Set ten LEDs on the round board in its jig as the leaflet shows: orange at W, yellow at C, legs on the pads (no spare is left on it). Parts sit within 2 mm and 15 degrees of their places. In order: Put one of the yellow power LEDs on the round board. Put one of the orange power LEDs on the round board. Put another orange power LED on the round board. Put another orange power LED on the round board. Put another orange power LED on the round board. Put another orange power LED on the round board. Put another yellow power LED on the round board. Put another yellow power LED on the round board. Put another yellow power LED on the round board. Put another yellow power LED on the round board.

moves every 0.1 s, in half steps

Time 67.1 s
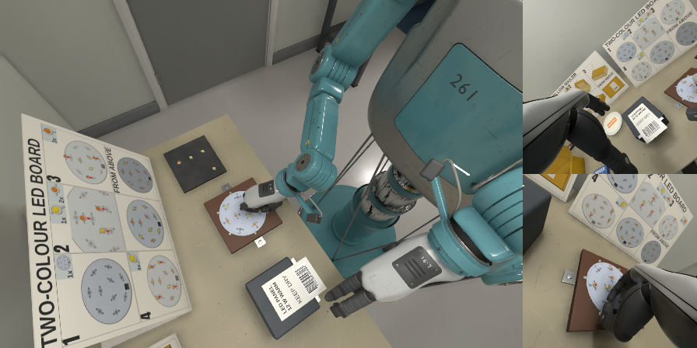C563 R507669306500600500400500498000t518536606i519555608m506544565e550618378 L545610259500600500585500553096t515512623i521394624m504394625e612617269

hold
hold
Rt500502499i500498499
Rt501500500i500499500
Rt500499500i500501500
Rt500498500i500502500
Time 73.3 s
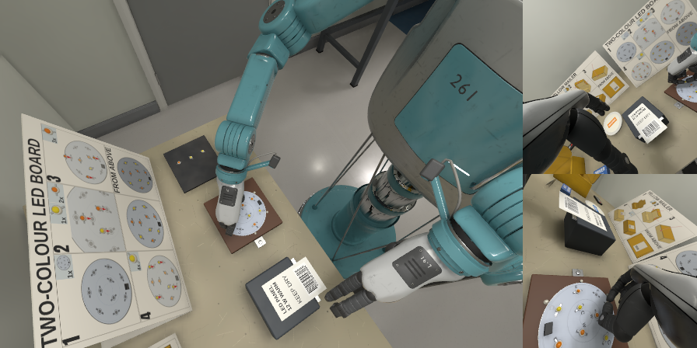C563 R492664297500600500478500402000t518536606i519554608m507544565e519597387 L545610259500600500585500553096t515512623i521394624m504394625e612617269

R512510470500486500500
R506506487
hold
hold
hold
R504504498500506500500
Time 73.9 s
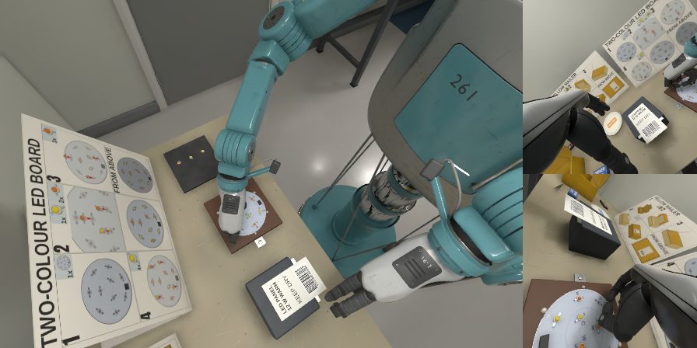C563 R493665294500600500483500402000t518536606i519554608m507544565e519598383 L545610259500600500585500553096t515512623i521394624m504394625e612617269

R508506495500512500500
R510508495500514500500
R509508496500512500500
R507512497
R503514499500502500500
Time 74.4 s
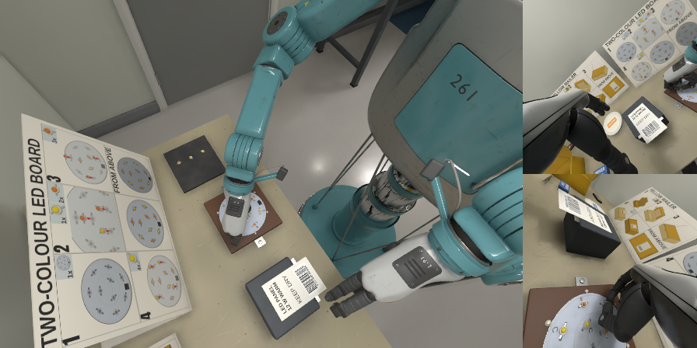C563 R495667293500600500473500404000t518536606i519554607m507544565e522600383 L545610259500600500585500553096t515512623i521394624m504394625e612617269

R500512500
R500508500
R500506500
hold
hold
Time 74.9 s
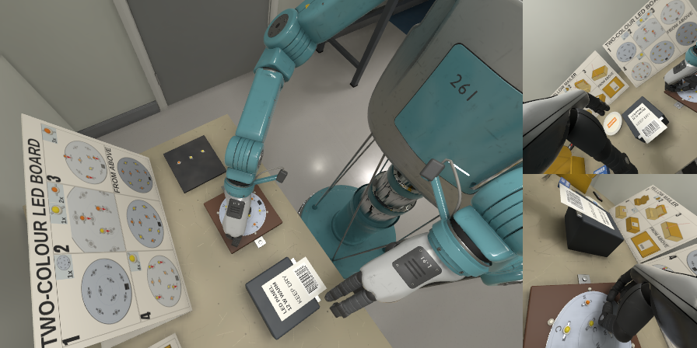C563 R495669293500600500473500404000t518536606i519554607m507544565e522601382 L545610259500600500585500553096t515512623i521394624m504394625e612617269

hold
Rt500502499i500498499
Rt500499500i500499500
Ri500501500
Rt500498500i500502500
Rt500497500i500505500m500500501
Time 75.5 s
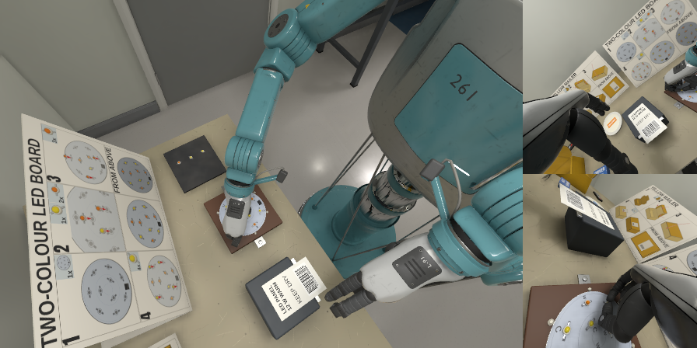C563 R495669293500600500473500404000t518535606i519555607m507544565e522601382 L545610259500600500585500553096t515512623i521394624m504394625e612617269

Ri499506500m500499505
Rm500500506
Rm500500506
R500496500m500500505
R500488500
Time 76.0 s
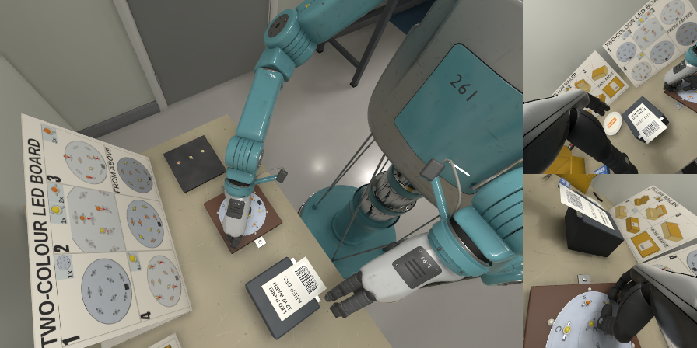C563 R495669293500600500473500404005t518533606i518561608m507543572e522601382 L545610259500600500585500553096t515512623i521394624m504394625e612617269

R496480507500502500500
R490476520500504500500
R482476536500504500500
R475476550500506500500
R468480565500508500500
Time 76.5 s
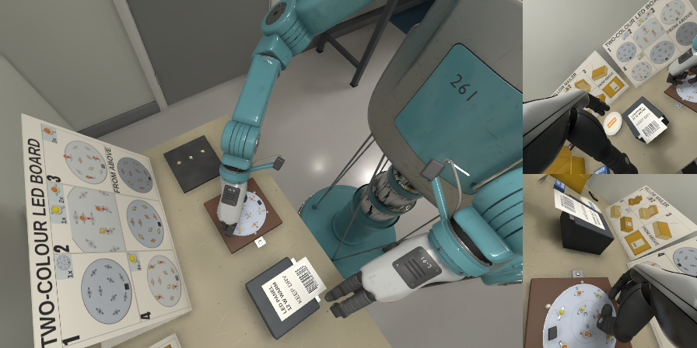C563 R491663300500600500470500405005t518533606i518561608m507543574e520598389 L545610259500600500585500553096t515512623i521394624m504394625e612617269

R461490580500508500500
R457498586500508500500
R456502588500508500500e496468559
R456500588500508500500
R456500588500508500500
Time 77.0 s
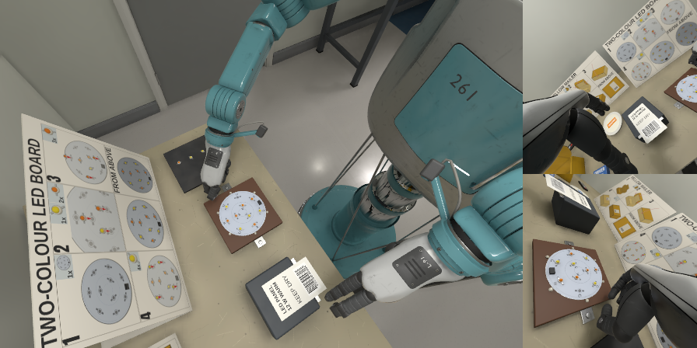C563 R480662322500600500463500407005t518533606i518561608m507543574e520591405 L545610259500600500585500553096t515512623i521394624m504394625e612617269

R456500588501508498500
R456500588500508500500
R460504581500508500500
R464510572500508500500
R471512557500508500500
